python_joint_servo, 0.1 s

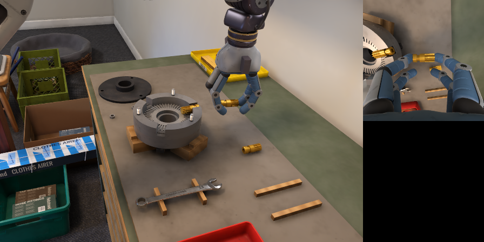R joints -14 40 70 0 70 26, 963 168 106, -1 0 -100, 98 -20 -1, 40, tips 18 -27 147, 18 29 147, -18 23 146, -18 -23 146. Torso joints 293. Base. Camera 617 -377 483, 31 77 -56, 94 -35 4
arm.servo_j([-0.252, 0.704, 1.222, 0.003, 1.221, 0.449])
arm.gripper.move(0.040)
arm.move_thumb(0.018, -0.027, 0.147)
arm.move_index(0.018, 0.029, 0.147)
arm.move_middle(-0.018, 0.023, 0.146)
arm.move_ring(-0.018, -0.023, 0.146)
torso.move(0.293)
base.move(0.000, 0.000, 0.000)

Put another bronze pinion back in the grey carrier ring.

arm.servo_j([-0.301, 0.602, 1.386, 0.004, 1.158, 0.697])
arm.gripper.move(0.025)
arm.move_thumb(0.018, -0.023, 0.146)
arm.move_index(0.018, 0.022, 0.146)
arm.move_middle(-0.018, 0.022, 0.146)
